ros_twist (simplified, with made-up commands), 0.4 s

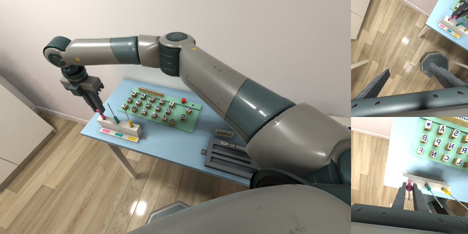R 629 147 142, 0 0 -100, -54 -84 0, 20. L 424 458 389, 0 0 -100, 0 -100 0, 128. Base. Camera 126 -22 633, 56 -21 -80, -35 -94 0

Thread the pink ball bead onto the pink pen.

right_twist: {linear: {x: -0.001, y: 0.001, z: -0.012}, angular: {x: 0.00, y: 0.00, z: 0.00}}
right_gripper: {position: 0.015}
left_twist: {linear: {x: 0.000, y: 0.000, z: 0.000}, angular: {x: 0.00, y: 0.00, z: 0.00}}
left_gripper: {position: 0.128}
cmd_vel: {linear: {x: 0.000, y: 0.000}, angular: {z: 0.000}}
